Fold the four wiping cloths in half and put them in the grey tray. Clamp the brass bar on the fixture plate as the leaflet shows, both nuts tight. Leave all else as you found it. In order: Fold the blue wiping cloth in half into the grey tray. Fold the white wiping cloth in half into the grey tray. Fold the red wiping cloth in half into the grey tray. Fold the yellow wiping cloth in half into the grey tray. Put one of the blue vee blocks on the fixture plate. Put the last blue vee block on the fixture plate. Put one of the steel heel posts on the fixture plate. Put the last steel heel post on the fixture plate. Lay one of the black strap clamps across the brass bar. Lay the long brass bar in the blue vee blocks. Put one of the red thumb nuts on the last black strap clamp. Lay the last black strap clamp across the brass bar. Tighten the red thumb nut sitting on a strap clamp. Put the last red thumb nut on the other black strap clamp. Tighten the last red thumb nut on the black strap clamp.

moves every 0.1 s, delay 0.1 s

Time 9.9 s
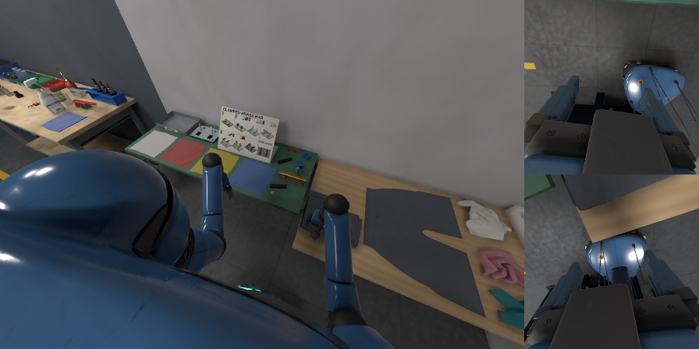C551 R560682318500600500586500449094e556649242 L450687370500600500586500449094e458650294 E531550

hold
B501503500
B503509502
B505519504
B508528505
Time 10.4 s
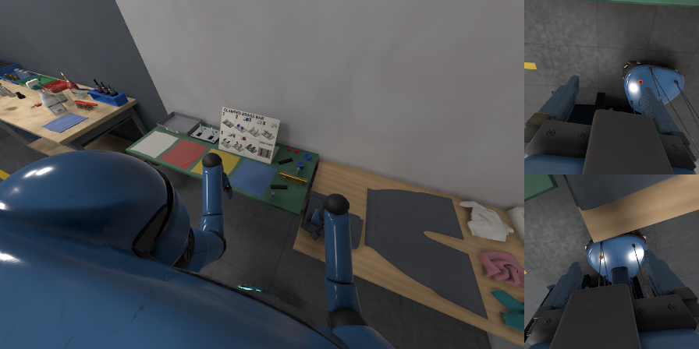C550 R560682318500600500586500449094e555649243 L449686371500600500586500449094e458650294 E531550

B511537506
B513545508
B514552509
B516556510
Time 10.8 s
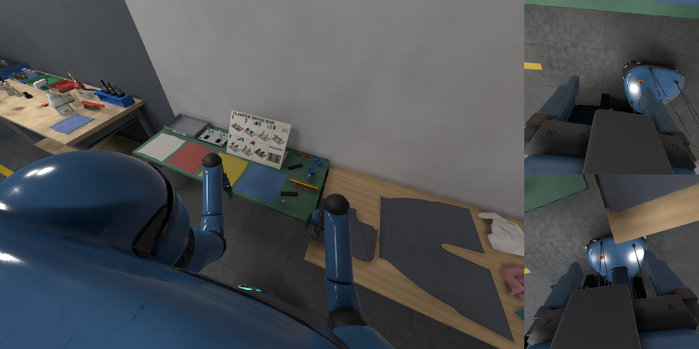C551 R560682318500600500586500449094e557649240 L450687370500600500586500449094e460650292 E531550

B517560511
B518563512
B518565512
B518565512
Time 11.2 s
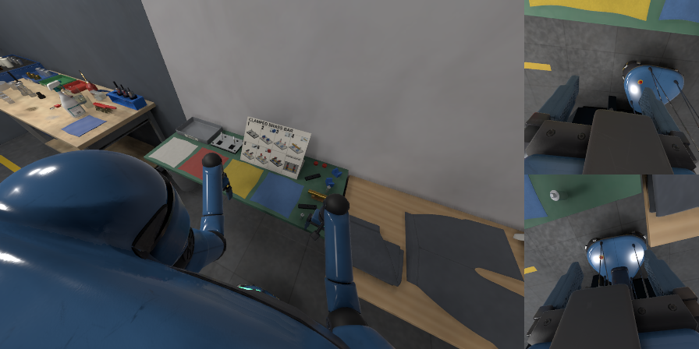C551 R560682318500600500586500449094e558649240 L450687370500600500586500449094e461650292 E531550

B518564511
B517561511
B516557510
B515551509
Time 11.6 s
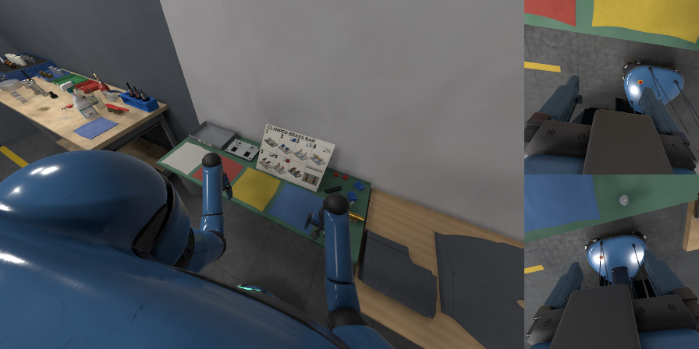C551 R561682318500600500586500449094e559649239 L450687370500600500586500449094e461650291 E531551

B513544508
B510537507
B508529505
B506520504
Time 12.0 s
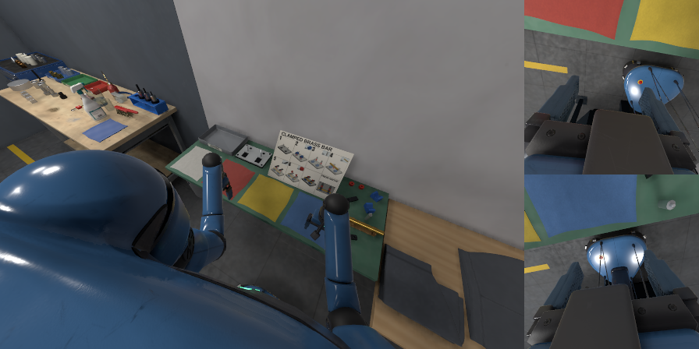C551 R561682317500600500586500449094e558649240 L450687370500600500586500449094e460650292 E531551

B503511502
B502503500
B505500500
B511501500
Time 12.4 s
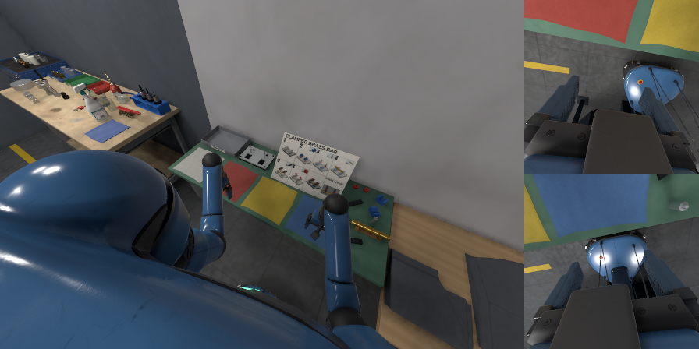C551 R561682318500600500586500449094e556649242 L450687370500600500586500449094e459650293 E531551

B516502500
B521502500
B526503500
L500501502 B530504500
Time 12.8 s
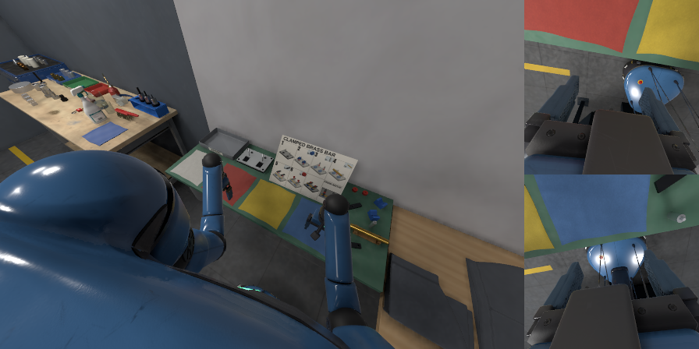C551 R561682318500600500586500449094e555649241 L450687370500600500586500449094e458650293 E531550

B532504500
B534504500
B535504500
B535504500
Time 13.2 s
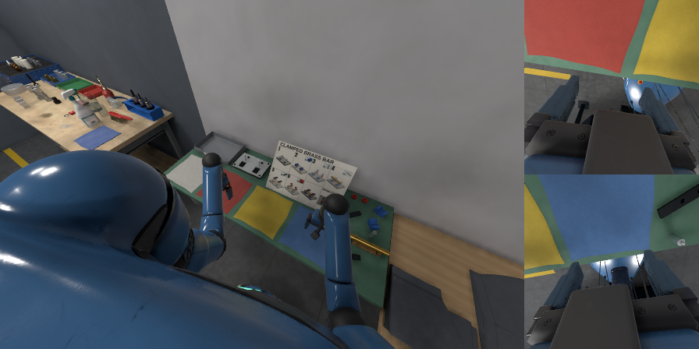C551 R560682318500600500586500449094e555649241 L450687370500600500586500449094e457650292 E531550

B534504500
B532505500
B530504500
B526503500
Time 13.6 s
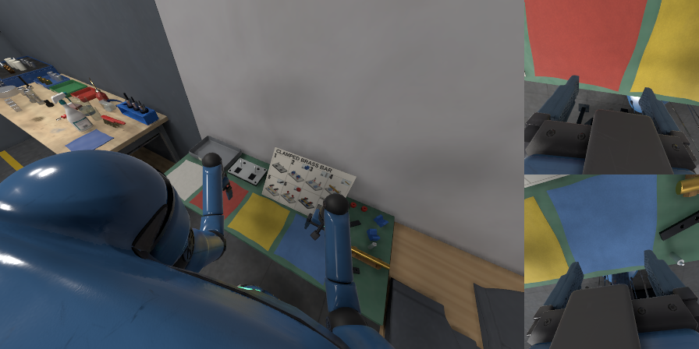C551 R560683318500600500586500449094e555649240 L450687370500600500586500449094e457650292 E531551

B521502500
B516502500
B511502500
B506501500
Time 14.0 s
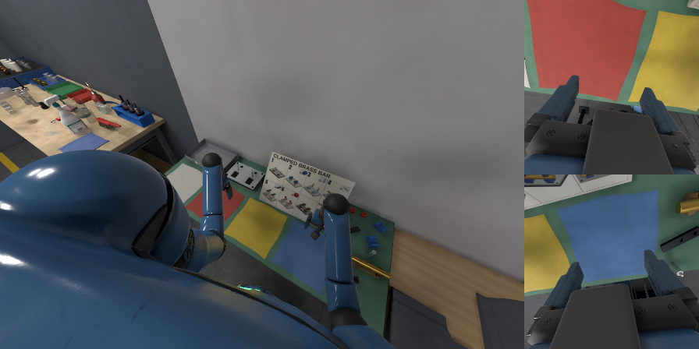C551 R560683318500600500586500449094e555649241 L450687370500600500586500449094e458650293 E531551

hold
hold
hold
hold
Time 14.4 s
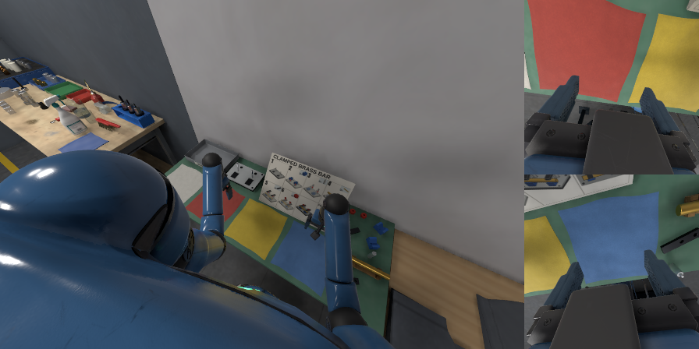C551 R560682318500600500586500449094e556649242 L450687370500600500586500449094e458650294 E531551

hold
hold
hold
hold
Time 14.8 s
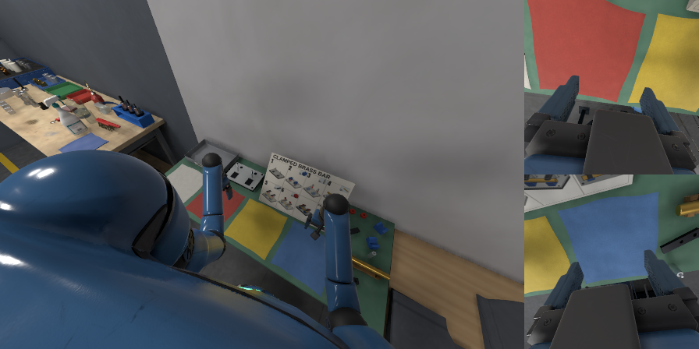C551 R560682318500600500586500449094e556649242 L450687370500600500586500449094e458650294 E531550

hold
E490502
E465506
E437511
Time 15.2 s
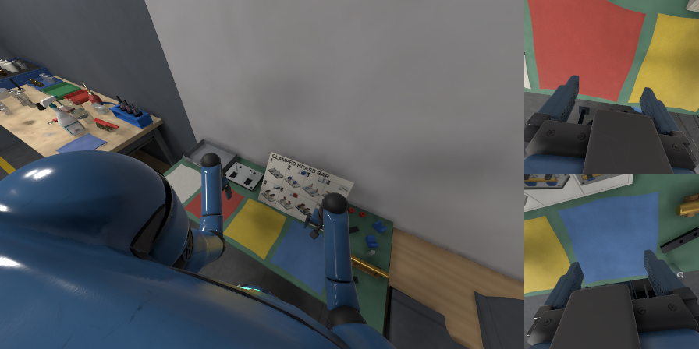C551 R558682319500600500587500451094e555649244 L447687369500600500587500451094e457650293 E530551

E420514
E425513
E449509
hold
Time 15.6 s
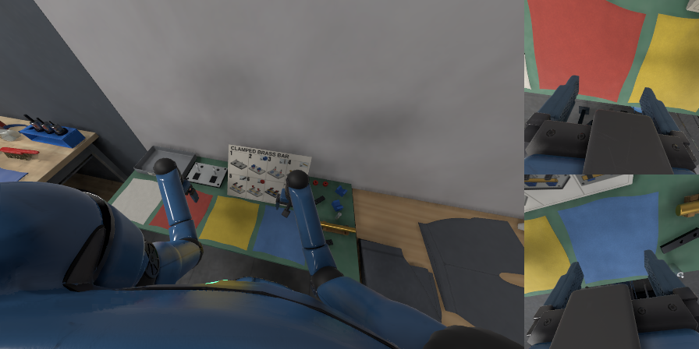C554 R528681333500600500598500480094e548648260 L406686347500600500598500480094e439649277 E512554

hold
hold
hold
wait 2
R501501499500498500500 L504500499500502500500
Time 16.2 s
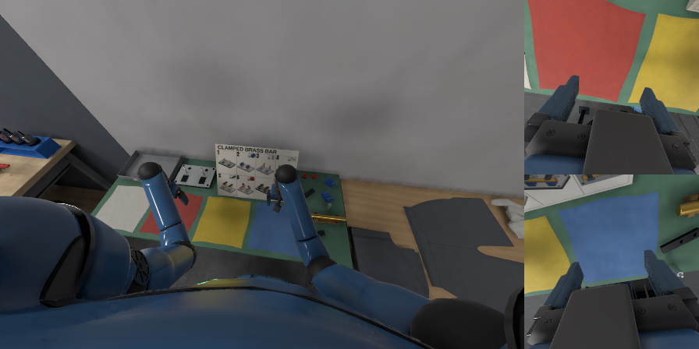C555 R522681335500600500599500485094e546647263 L400685341500600500599500485094e436649274 E509554

R502502498500496500496 L509501498500504500496
R505503497500493500500 L516503497500508500500
R506505495500489500492 L523504496500511500492
R507507494500487500500 L529505495500513500500
